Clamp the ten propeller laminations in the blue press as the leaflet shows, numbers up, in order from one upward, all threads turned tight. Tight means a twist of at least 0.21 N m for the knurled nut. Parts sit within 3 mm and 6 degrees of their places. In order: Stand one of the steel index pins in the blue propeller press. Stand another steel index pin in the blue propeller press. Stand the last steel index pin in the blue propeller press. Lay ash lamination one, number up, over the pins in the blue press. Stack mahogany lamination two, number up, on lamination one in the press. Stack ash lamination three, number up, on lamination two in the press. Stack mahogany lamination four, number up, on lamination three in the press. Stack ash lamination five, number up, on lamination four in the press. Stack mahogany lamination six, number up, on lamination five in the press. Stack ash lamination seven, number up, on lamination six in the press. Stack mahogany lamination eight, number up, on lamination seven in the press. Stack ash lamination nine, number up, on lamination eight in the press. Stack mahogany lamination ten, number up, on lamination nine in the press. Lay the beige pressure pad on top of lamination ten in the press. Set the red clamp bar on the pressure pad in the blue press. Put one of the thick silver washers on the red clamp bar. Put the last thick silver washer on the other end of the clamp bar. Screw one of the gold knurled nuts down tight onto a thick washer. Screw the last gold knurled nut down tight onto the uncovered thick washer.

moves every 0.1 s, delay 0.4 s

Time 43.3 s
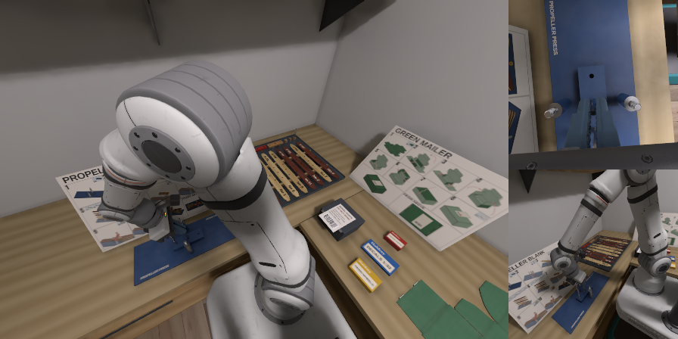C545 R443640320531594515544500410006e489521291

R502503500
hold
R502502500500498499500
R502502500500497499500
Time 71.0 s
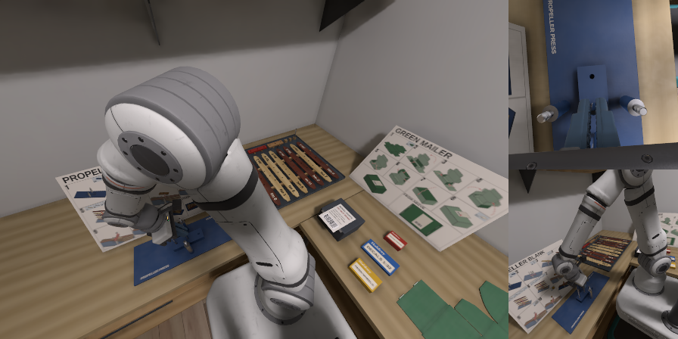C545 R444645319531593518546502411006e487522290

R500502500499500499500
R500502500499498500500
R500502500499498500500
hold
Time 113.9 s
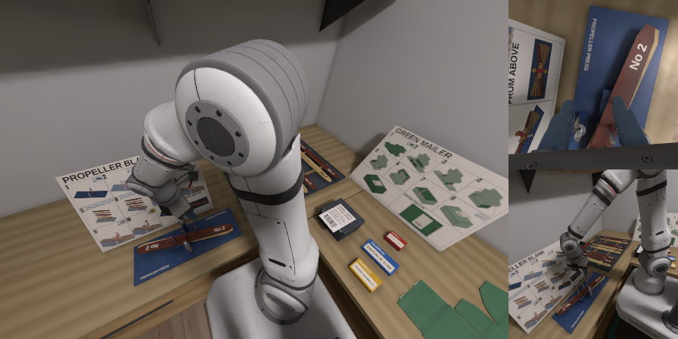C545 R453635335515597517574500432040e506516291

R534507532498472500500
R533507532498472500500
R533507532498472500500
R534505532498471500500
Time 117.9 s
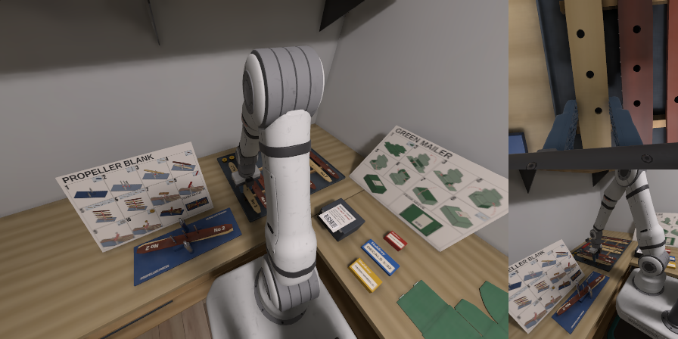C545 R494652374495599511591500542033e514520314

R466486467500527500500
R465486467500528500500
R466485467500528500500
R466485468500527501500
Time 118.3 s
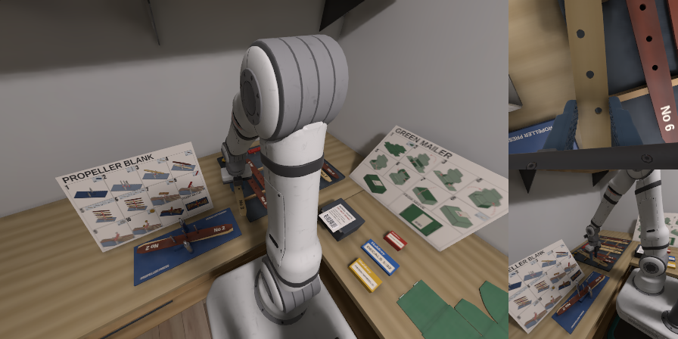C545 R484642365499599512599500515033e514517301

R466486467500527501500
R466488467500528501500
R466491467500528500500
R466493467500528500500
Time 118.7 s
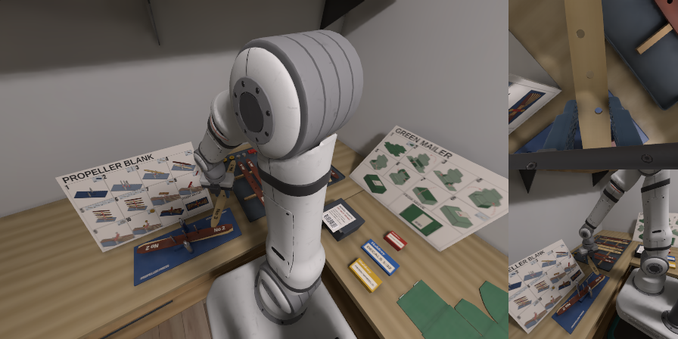C545 R470637352503599513597500477033e513515293

R466494466500527500500
R466493466500527500500
R466492467499527501500
R467493467499527501500
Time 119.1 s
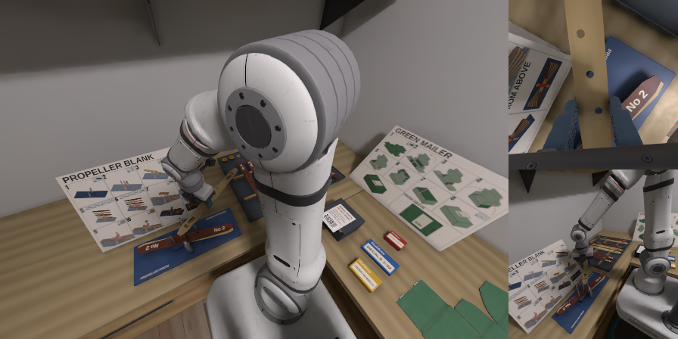C545 R456632338508599512582500443033e510515290

R469496469500526500500
R474504473500522500500
R480513480500517500500
R488519489499510500500
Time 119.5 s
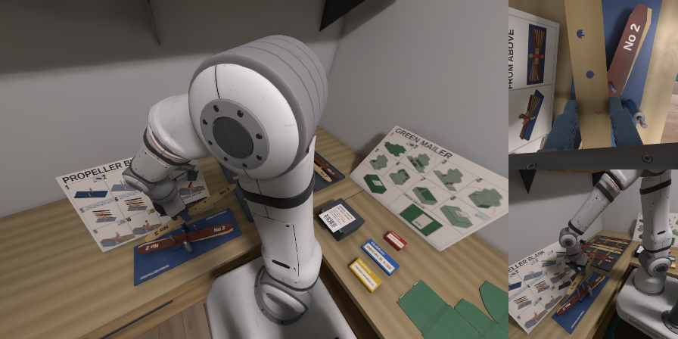C545 R443630325511599508555501417033e504516289

R495520495500505500500
R499514499
hold
hold
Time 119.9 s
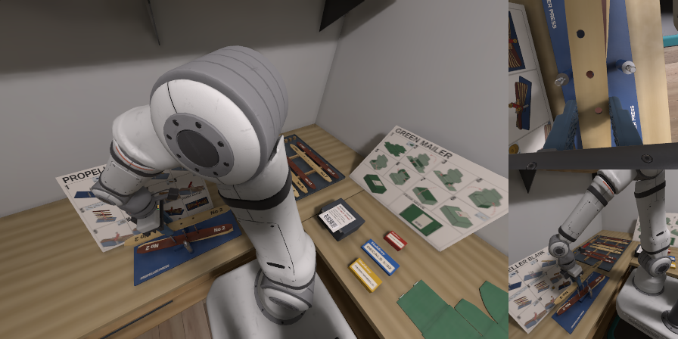C545 R434633317513599505534500406033e496518289

hold
R500501500
R500503500499500501500
R500505500499500502500
R500505500
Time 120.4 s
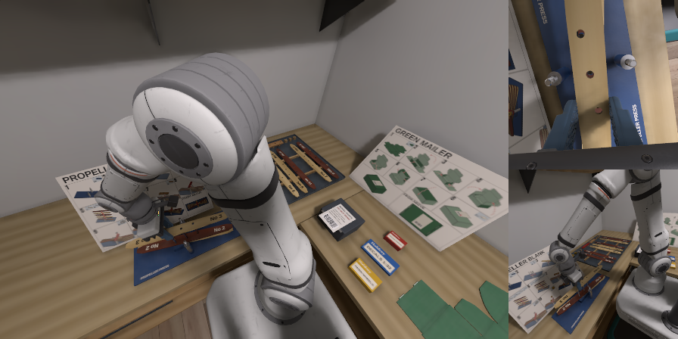C545 R434637316513599505532501405033e494519290

R500506500
R500506500
R500506500
R501505500
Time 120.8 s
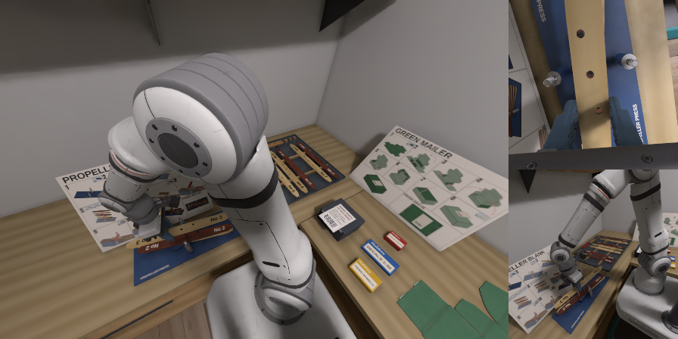C545 R434639316511599504532500405033e493519290

R500506500
R500506500
R500506500
R500505500
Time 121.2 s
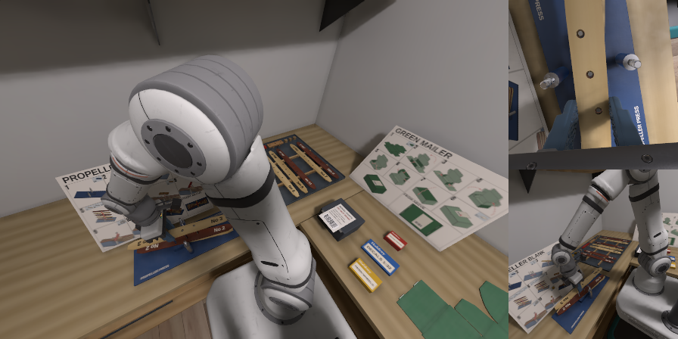C545 R434641316511599504532500405033e492520291

R500505500
R500506500
R500506500
R500506500
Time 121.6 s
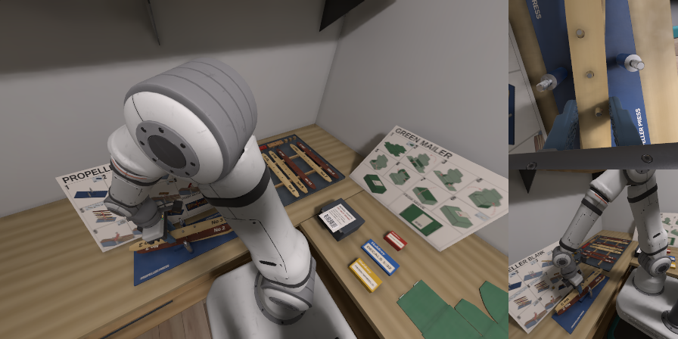C545 R434644316511599504532500405033e490521291

R500505500
R500506500
R500506500
R500506500
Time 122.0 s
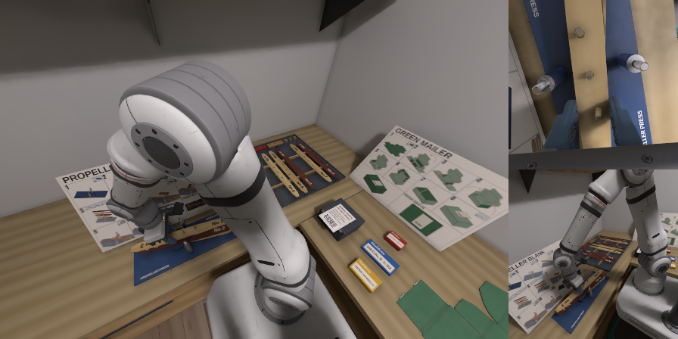C545 R434646316511599504532500405033e489521292

R500505500
R500505500
R500506500
R500506500
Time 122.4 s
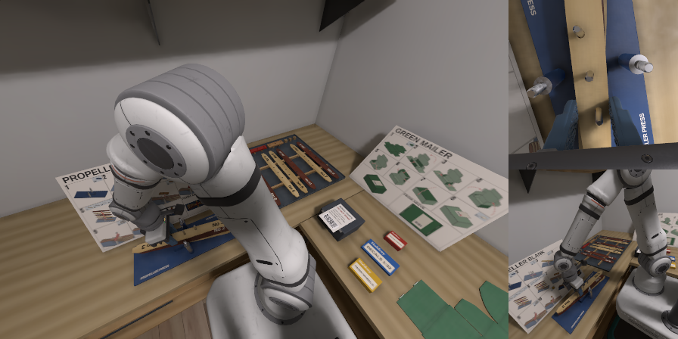C545 R434648316511599504532500405033e487522292

R500506500
R500506500
R500506500
R500505500
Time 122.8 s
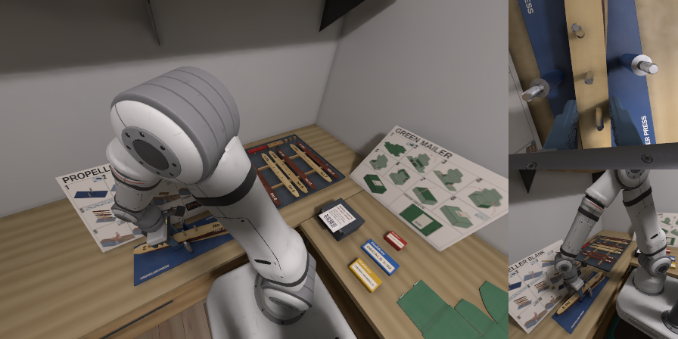C545 R434651316511599504532500405033e485523293

R500505500
R500505500
R500505500
R500500500
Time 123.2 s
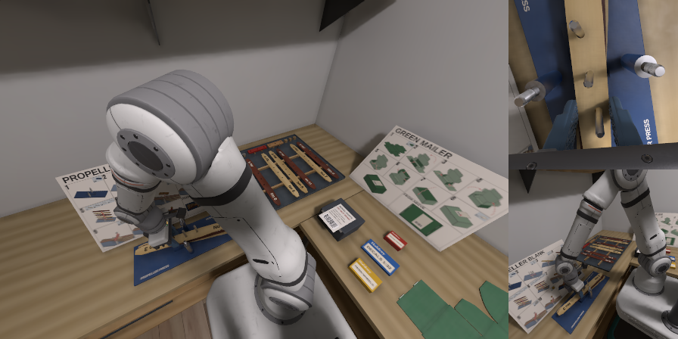C545 R434653316511599504532500405033e484524294

hold
hold
hold
hold
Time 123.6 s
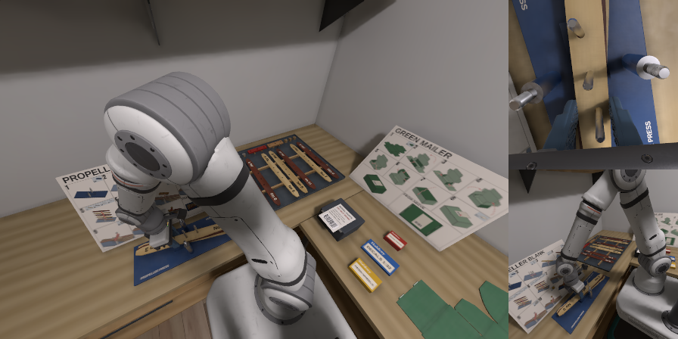C545 R434654316511599504532500405033e483524294

hold
R500499500
R500499500500500500510
R500499500500500500507
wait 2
R500498500
R500490500
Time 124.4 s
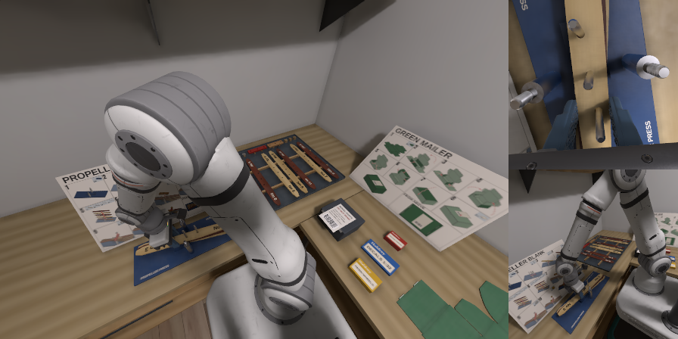C545 R434654316511599504532500405039e483524294

R500480500
R500466500
R502458501500499500500
R510460506500497500500
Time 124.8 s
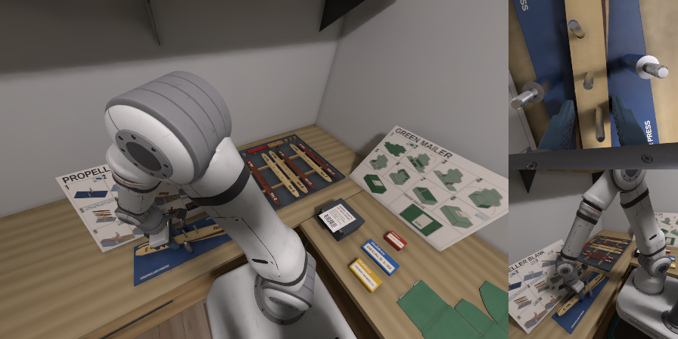C545 R434653316512599504532500405040e484524293

R520469513500494500500
R535481524500490499500
R547490533500486498500
R556497538501483498500
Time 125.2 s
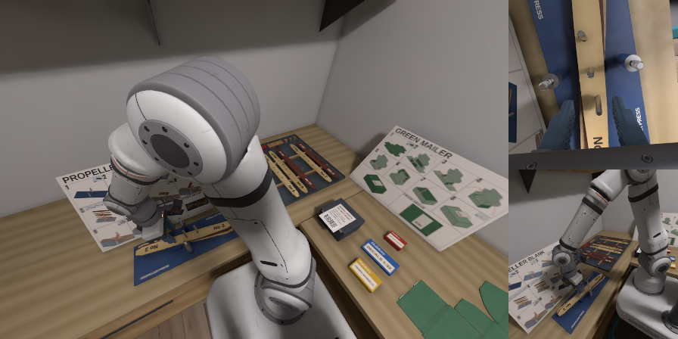C545 R435638317511599505534501406040e495519290

R557501540501483499500
R558504540501483499500
R557505540501483498500
R557504540501482498500
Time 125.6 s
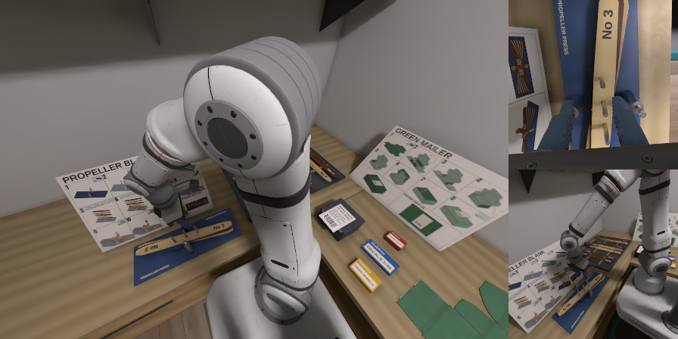C545 R452633329511599507550500413040e508516289

R557503539502482499500
R558503540502482499500
R557503540502483499500
R557502540501483498500
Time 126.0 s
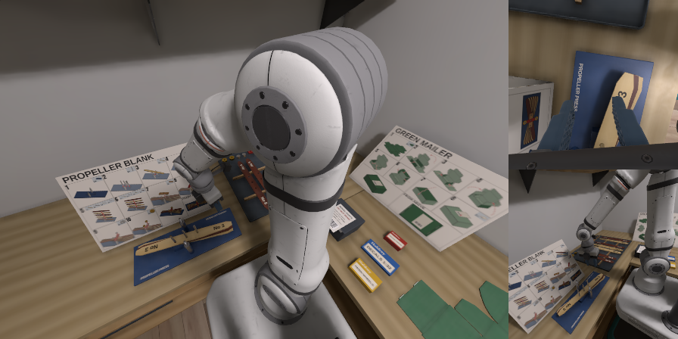C545 R475634344510599510569500428040e517514288

R557502540502483499500
R558503540502482499500
R558504540502482499500
R557504540502483499500
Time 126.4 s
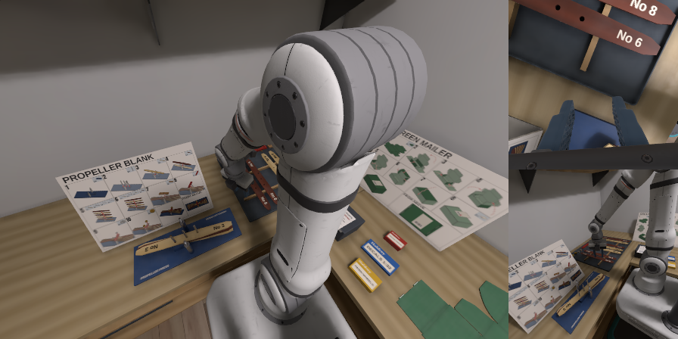C545 R501635362508599514586500449040e521514289

R557504540502483499500
R557505540502483499500
R558505540502482499500
R558505540502483499500
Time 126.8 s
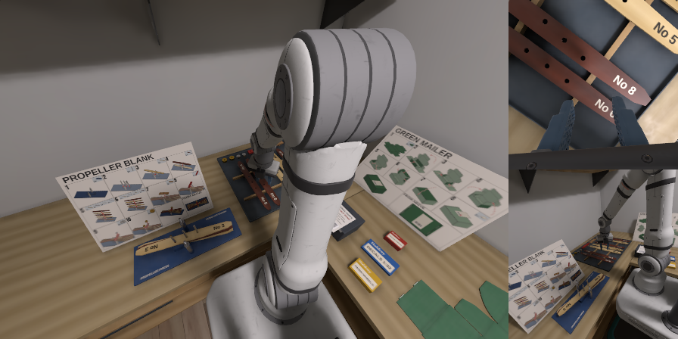C545 R521636375505598517595501468040e523515297

R558504540502483499500
R557504540502483499500
R557504540502482499500
R557504539502483500500
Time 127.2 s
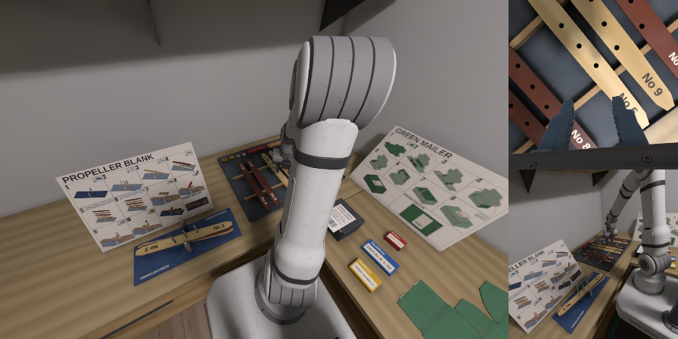C545 R544638391501598520600501491040e531519310

R557503539502483500500
R557504539502483500500
R556507538502483500500
R550514534501485500500
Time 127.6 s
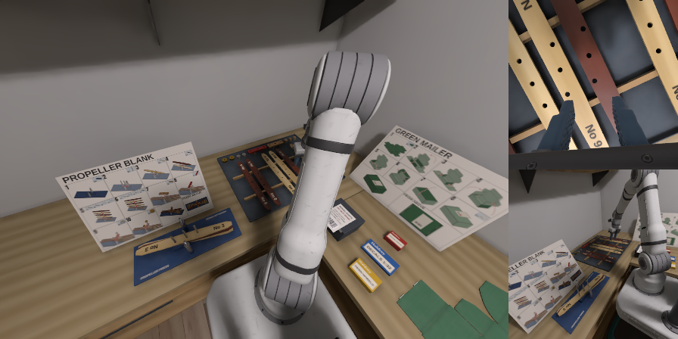C545 R567639406496598521599501516040e542526324

R542520528501487500500
R526523518501492499500
R512521508
R502513502
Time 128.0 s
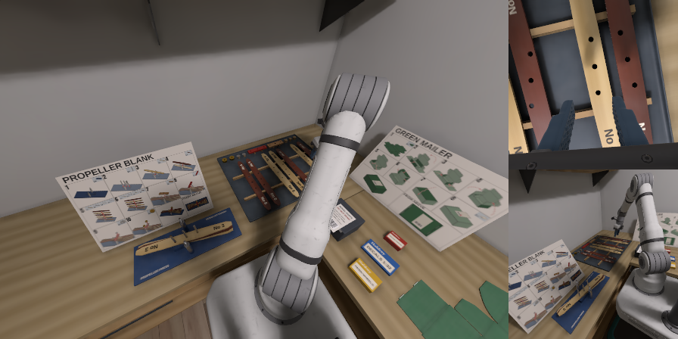C545 R589642421490597521593501538040e556538337

R500505500501500500500
hold
hold
hold
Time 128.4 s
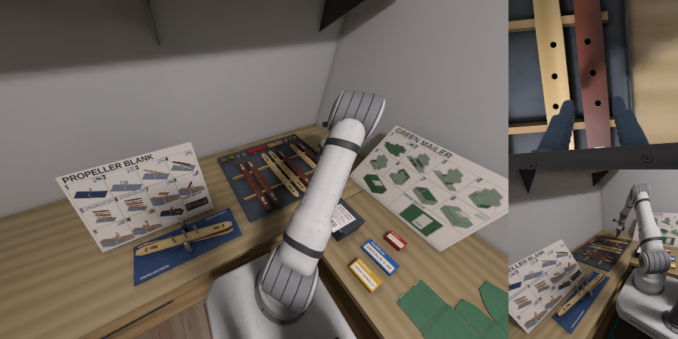C545 R596650425489597521590500544040e562546343

R500508500
R501516500
R501520500
R501516500
R500510500
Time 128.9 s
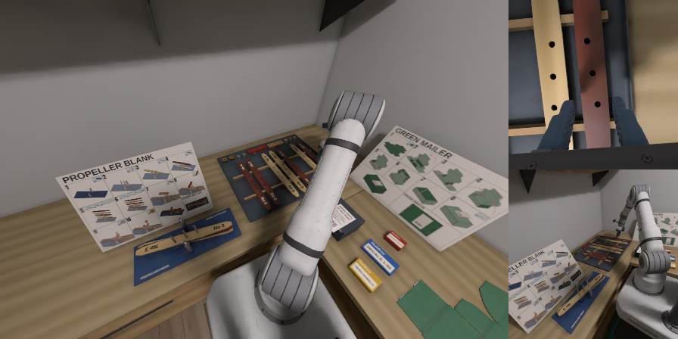C545 R596651425489597522590500545040e562546344

R500505500
R500502500
hold
R500500500500500500460
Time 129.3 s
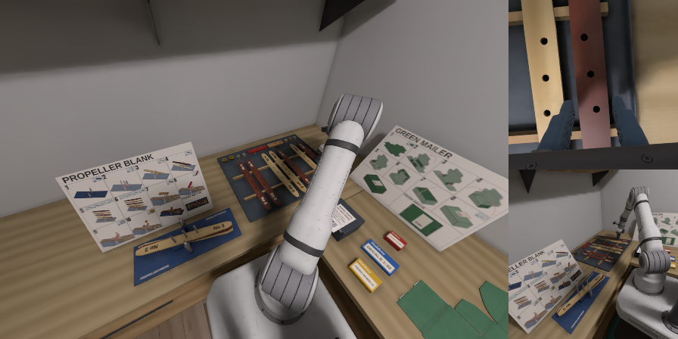C545 R596658425489597522590500544040e563549346

hold
hold
hold
hold
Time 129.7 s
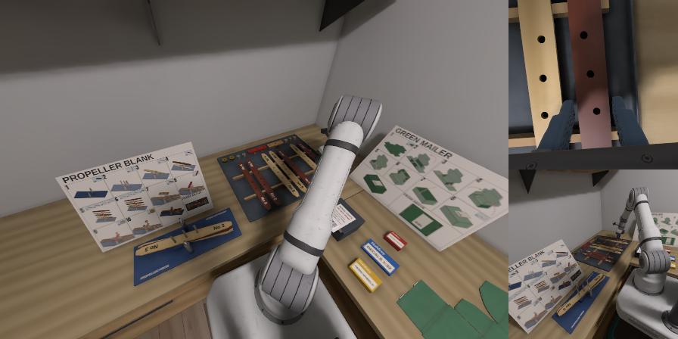C545 R596659425489597522590500545040e563550346

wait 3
R500490499
R498481498
R488473492500503500500
R475472485500507500500
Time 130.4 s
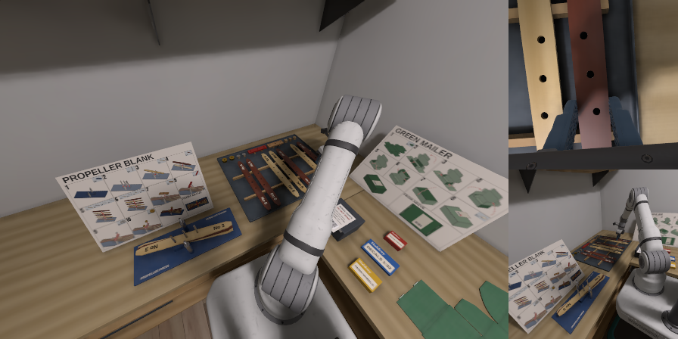C545 R596658425489597522590500545033e563550346

R460475476500512500500
R450482468500515500500
R444489464500516500500
R442492464500516500500
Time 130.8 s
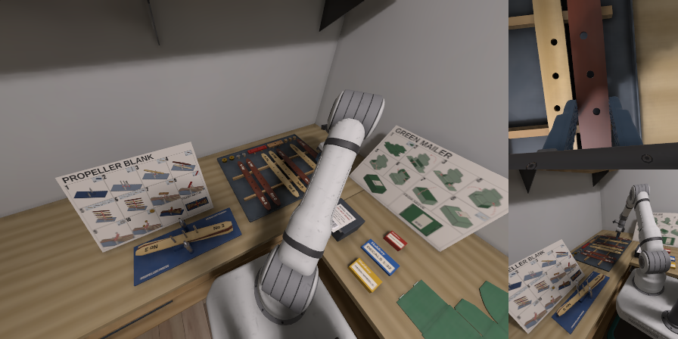C545 R590648421491597523592500539033e559542341

R442493464500517501500
R443494464500517501500
R443494463500517501500
R443493463500517500500
